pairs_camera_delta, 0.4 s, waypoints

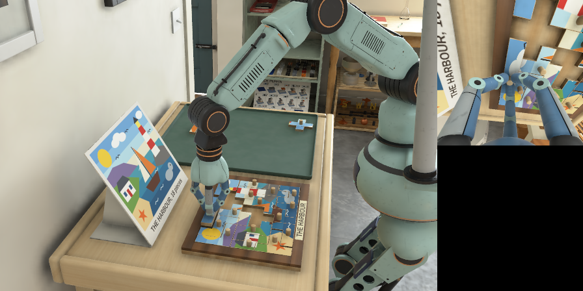R -20 154 1139, 1 88 48, 85 25 -47, 7, tips 0 -12 146, 9 5 146, -11 6 146. Base. Camera 729, -1 -88 -48

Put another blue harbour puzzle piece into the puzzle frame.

position x=+0 y=+6 z=+3 rotation rx=-0.5 ry=-0.1 rz=+0.2 grip=-7 thumb thumb_x=+0 thumb_y=+8 thumb_z=-4 index index_x=-9 index_y=-5 index_z=-5 middle middle_x=+9 middle_y=-6 middle_z=-5 | base forward=+0 left=+0 turn_left=+0.0
